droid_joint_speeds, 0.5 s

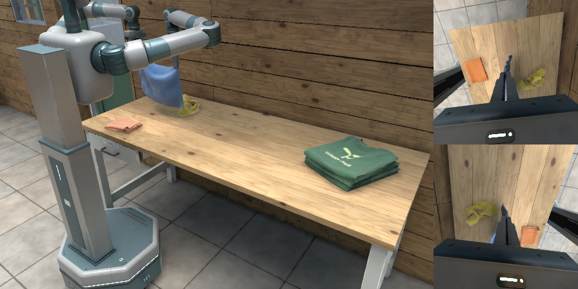R joints 99 33 -84 110 101 -97 -12, 548 -125 1151, 0 0 -100, -100 0 0, 3. L joints 111 39 -101 112 106 -87 -19, 548 179 1152, 0 0 -100, 100 0 0, 5. Torso joints 784. Base. Camera -823 -1429 1648, 70 53 -47, 59 -81 -3

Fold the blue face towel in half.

[0.00, 0.00, 0.00, 0.00, 0.00, 0.00, 0.00, 0.99, 0.00, 0.00, 0.00, 0.00, 0.00, 0.00, 0.00, 0.95, 0.000, 0.000, 0.000, 0.000]
